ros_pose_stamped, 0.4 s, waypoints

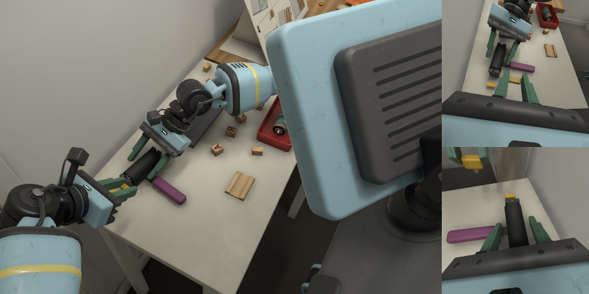R 663 22 37, 25 71 -66, 96 -9 26, 56. L 616 117 110, -7 -77 -63, -100 9 0, 25. Base. Camera 289 324 705, 29 -54 -79, -85 -52 5
right_pose: {position: {x: 0.6626, y: 0.0220, z: 0.0365}, orientation: {x: -0.638, y: -0.650, z: -0.374, w: 0.177}}
right_gripper: {position: 0.0559}
left_pose: {position: {x: 0.6161, y: 0.1173, z: 0.1099}, orientation: {x: 0.608, y: -0.669, z: 0.289, w: 0.315}}
left_gripper: {position: 0.0249}
base: {forward: 0.0000, left: 0.0000, turn_left: 0.000}

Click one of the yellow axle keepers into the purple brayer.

right_pose: {position: {x: 0.6548, y: 0.0118, z: 0.0760}, orientation: {x: -0.639, y: -0.649, z: -0.373, w: 0.178}}
left_pose: {position: {x: 0.6362, y: 0.1027, z: 0.1022}, orientation: {x: 0.608, y: -0.669, z: 0.289, w: 0.315}}
left_gripper: {position: 0.0003}
